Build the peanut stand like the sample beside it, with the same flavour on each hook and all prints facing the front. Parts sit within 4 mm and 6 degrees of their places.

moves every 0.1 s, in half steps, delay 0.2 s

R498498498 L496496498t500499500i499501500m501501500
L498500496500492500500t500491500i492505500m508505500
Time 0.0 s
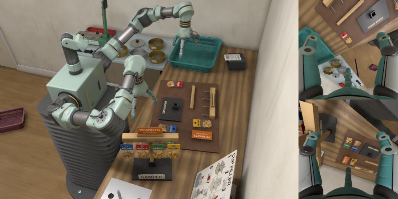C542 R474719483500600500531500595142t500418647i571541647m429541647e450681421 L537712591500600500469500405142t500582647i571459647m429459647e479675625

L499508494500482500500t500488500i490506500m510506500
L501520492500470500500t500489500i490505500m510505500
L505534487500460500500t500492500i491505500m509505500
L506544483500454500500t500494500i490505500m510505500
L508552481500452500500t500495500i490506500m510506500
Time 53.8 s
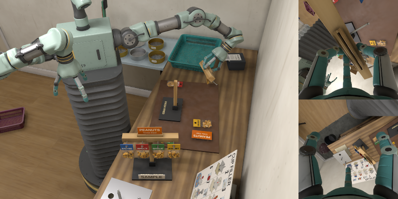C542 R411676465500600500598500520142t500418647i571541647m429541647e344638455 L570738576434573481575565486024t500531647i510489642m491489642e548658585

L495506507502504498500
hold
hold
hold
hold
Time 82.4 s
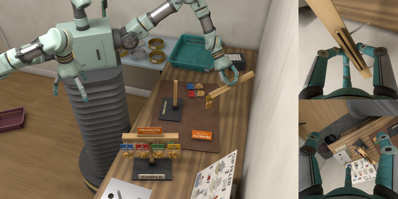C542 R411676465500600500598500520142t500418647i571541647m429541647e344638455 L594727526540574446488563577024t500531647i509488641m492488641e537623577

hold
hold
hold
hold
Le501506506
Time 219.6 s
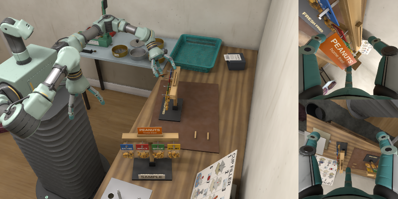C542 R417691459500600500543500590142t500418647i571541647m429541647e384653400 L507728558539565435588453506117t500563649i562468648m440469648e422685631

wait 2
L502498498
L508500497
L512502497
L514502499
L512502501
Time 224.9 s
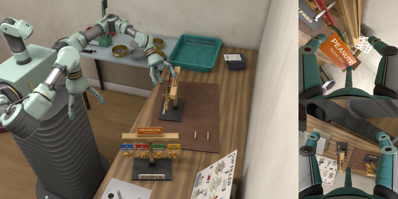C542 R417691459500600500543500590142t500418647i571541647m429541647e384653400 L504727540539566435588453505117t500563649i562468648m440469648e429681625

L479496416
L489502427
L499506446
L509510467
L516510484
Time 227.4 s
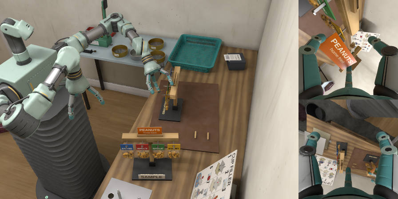C542 R417691459500600500543500590142t500418647i571541647m429541647e384653400 L500726520539566435588453505117t500563649i562468648m440469648e437676617

L489502427
L498508444
L501506468
hold
hold
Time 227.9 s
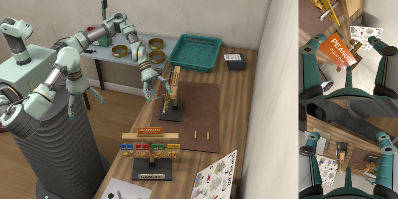C542 R417691458500600500543500590142t500418647i571541647m429541647e384653400 L497727506538566435588453505117t500563649i562468648m440469648e444672607

hold
hold
hold
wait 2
L498498498
hold
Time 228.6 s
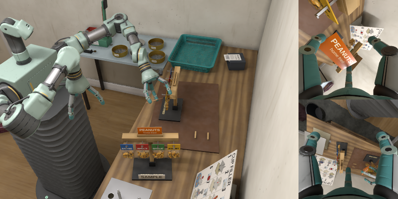C542 R417691459500600500543500590142t500418647i571541647m429541647e384653400 L497727505538566435588453505117t500563649i562468648m440469648e445672606

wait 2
L504502500500498498500
L510508499
L514508499500498498500
L514506501
L512502501
L510500503
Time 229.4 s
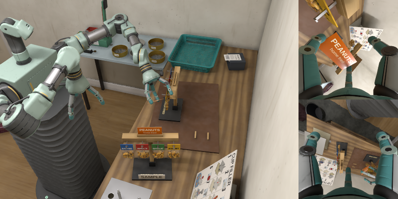C542 R417691459500600500543500590142t500418647i571541647m429541647e384653400 L499728505539565435588453506117t500563649i562468648m440469648e446673605

L507500505
L505500508
L503500508
L501498508
L499498506
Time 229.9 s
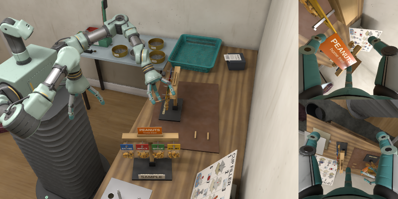C542 R417691459500600500543500590142t500418647i571541647m429541647e384653400 L502729506540565435588452506117t500563649i562468648m440469648e446674605

L498496504
hold
L494496499
L487494493
L479490490500500498500
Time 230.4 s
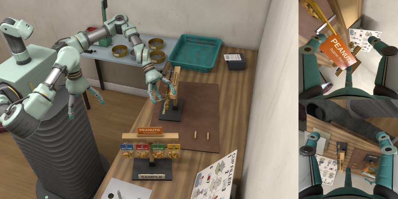C542 R417691459500600500543500590142t500418647i571541647m429541647e384653400 L503730507540565435588452506117t500563649i562468648m440469648e446674605

L475484492503498494500
L478480498507494487500
L484484500
L490488499
L494494499
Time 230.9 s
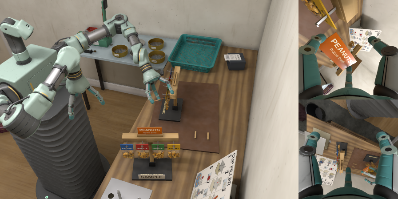C542 R417691459500600500543500590142t500418647i571541647m429541647e384653400 L500728506542565437586450506117t500563649i562468648m440469648e445673606

hold
hold
hold
L495486509505496491500
L492472517510492483500
L497460530513488475500
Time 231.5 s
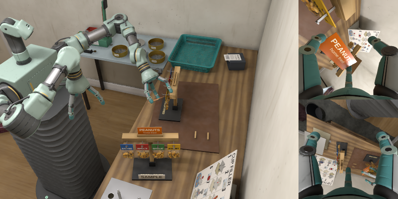C542 R417691459500600500543500590142t500418647i571541647m429541647e384653400 L499727507545564438585447507117t500563649i562468648m440469648e445673606

L504454542515486470500
L516452557517484468500
L527452570517482468500
L540454580519482466500e475498533
L549458587519482466500e477504528
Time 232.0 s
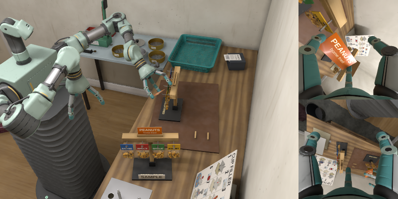C542 R417691459500600500543500590142t500418647i571541647m429541647e384653400 L500721512557562446576436507117t500563649i562468648m440469648e442673610

L555468591519482466500e477512530
L560478592519482466500e479518528
L559488586519484466500
L556496579519484468500
L549504567517484470500
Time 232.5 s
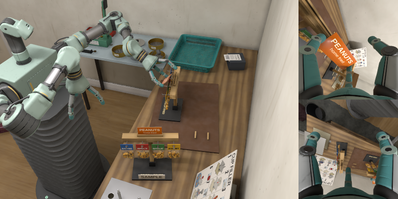C542 R417691459500600500543500590142t500418647i571541647m429541647e384653400 L511713532578550463556417506117t500563649i562468648m440469648e437674617

L540510554515486472500
L530514539513488475500
L519514524510490479500
L509508513507492485500
L505504506
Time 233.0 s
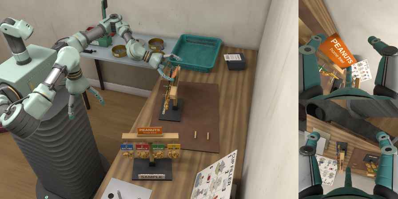C542 R417691459500600500543500590142t500418647i571541647m429541647e384653400 L522713545590537476539408501117t500563649i562468648m440469648e435679620

hold
L498498500502500498500
hold
hold
hold
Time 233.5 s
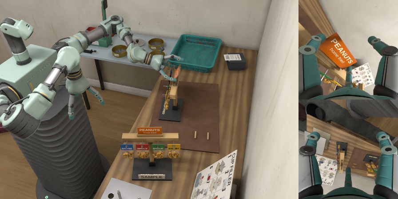C542 R417691459500600500543500590142t500418647i571541647m429541647e384653400 L524715548593531481531405499117t500563649i562468648m440469648e436681619

L500500498
L504504498500498502500
L506506495
L504506496
L502504498500500498500
L498502500499500494500
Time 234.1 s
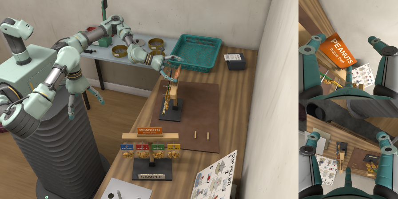C542 R417691459500600500543500590142t500418647i571541647m429541647e384653400 L525716548593531482531405499117t500563649i562468648m440469648e437681618

L492500503498500482500
L482500506497498468500
L477502506494498458500
L474502505494498456500
L480500502495500466500
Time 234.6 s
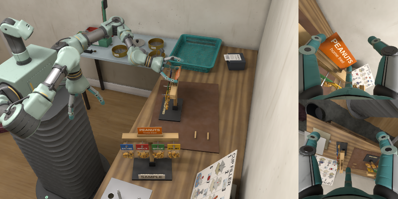C542 R417691459500600500543500590142t500418647i571541647m429541647e384653400 L525717548596524482524403499117t500563649i562468648m440469648e437683618

L486498499496500480500
hold
L496496498500500496500
L496496498
hold
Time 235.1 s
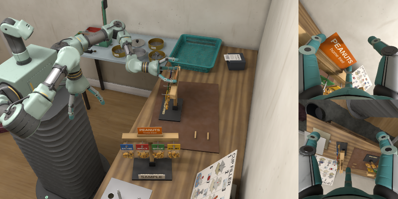C542 R417691459500600500543500590142t500418647i571541647m429541647e384653400 L522718549598503483503400503117t500563649i562468648m440469648e437689618

hold
L490500499499500486500
L484506500497498474500
L480510500499498466500e518528478
L482510498499500466500
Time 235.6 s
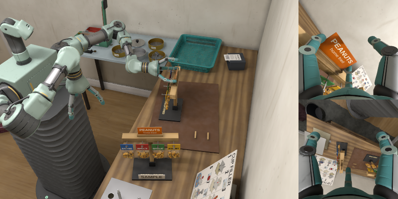C542 R417691459500600500543500590142t500418647i571541647m429541647e384653400 L521717549598501483501400503117t500563649i562468648m440469648e437689618

L485508495501500474500
L487508495502500484500
L492504497503500492500
L494502499
hold
